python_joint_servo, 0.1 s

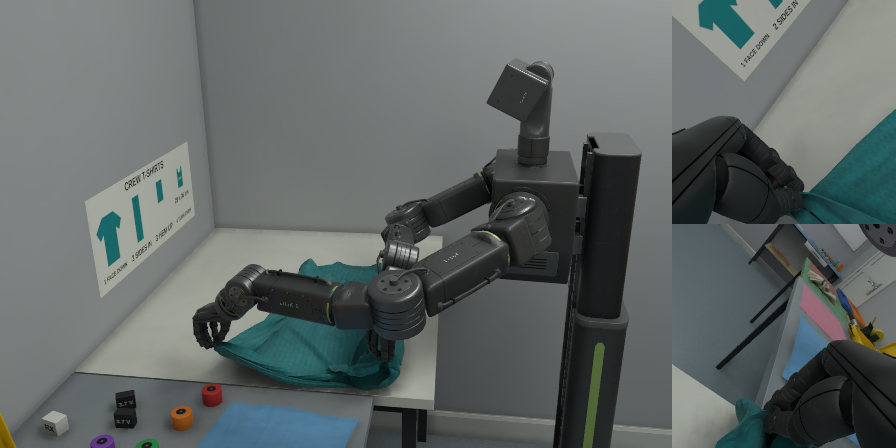R joints 64 -12 -87 91 50 -56 16, 313 294 73, 6 13 -99, 4 99 13, 0, tips 14 33 105, 19 42 106, 7 43 106, -11 38 102, -23 40 92. L joints 69 53 -70 69 84 -43 -10, 670 339 90, 14 -5 -99, -92 36 -15, 0, tips 12 -32 104, 18 -41 105, 3 -40 106, -11 -38 102, -23 -40 92. Torso joints 653. Base. Camera 105 1427 775, 25 -91 -34, -97 -25 -3
right.servo_j([1.121, -0.211, -1.518, 1.594, 0.873, -0.974, 0.277])
right.gripper.move(0.000)
right.move_thumb(0.014, 0.033, 0.105)
right.move_index(0.019, 0.042, 0.106)
right.move_middle(0.007, 0.043, 0.106)
right.move_ring(-0.011, 0.038, 0.102)
right.move_little(-0.023, 0.040, 0.092)
left.servo_j([1.203, 0.917, -1.217, 1.201, 1.471, -0.751, -0.181])
left.gripper.move(0.000)
left.move_thumb(0.012, -0.032, 0.104)
left.move_index(0.018, -0.041, 0.105)
left.move_middle(0.003, -0.040, 0.106)
left.move_ring(-0.011, -0.038, 0.102)
left.move_little(-0.023, -0.040, 0.092)
torso.move(0.653)
base.move(0.000, 0.000, 0.000)

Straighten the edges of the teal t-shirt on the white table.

right.servo_j([1.121, -0.246, -1.509, 1.622, 0.851, -1.005, 0.371])
right.move_thumb(0.017, 0.068, 0.085)
right.move_index(0.015, 0.021, 0.095)
right.move_middle(0.004, 0.033, 0.101)
left.servo_j([1.203, 0.920, -1.215, 1.201, 1.473, -0.753, -0.185])
left.move_thumb(0.017, -0.064, 0.086)
left.move_index(0.016, -0.023, 0.096)
left.move_middle(0.005, -0.028, 0.100)
